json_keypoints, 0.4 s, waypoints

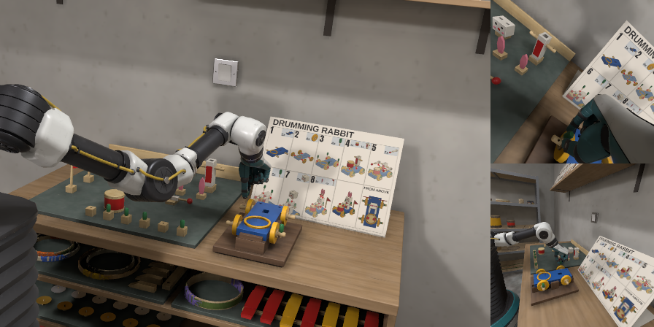R 637 -457 110, -4 1 -100, 100 0 -4, 2, tips 15 33 124, 16 58 126, 7 43 71, -10 41 64, -21 40 58. Base. Camera -791 -831 690, 92 25 -32, 29 -95 9
{"arm": {"points": [641.5, -458.7, 229.7, 625.8, -456.9, 110.2, 648.0, -456.9, 109.4], "thumb": [14.9, 33.5, 124.3], "index": [15.8, 57.8, 125.7], "middle": [6.6, 43.5, 71.4], "ring": [-10.0, 40.5, 64.1], "little": [-21.4, 39.8, 57.6]}, "base": [0.0, 0.0, 0.000]}

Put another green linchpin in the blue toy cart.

{"arm": {"points": [640.6, -455.5, 226.2, 626.5, -456.1, 106.6, 646.4, -456.2, 105.9], "thumb": [15.1, 35.3, 123.7], "index": [15.9, 55.9, 125.1], "middle": [6.6, 43.4, 71.2], "ring": [-10.0, 40.5, 64.5], "little": [-21.1, 39.9, 57.4]}}
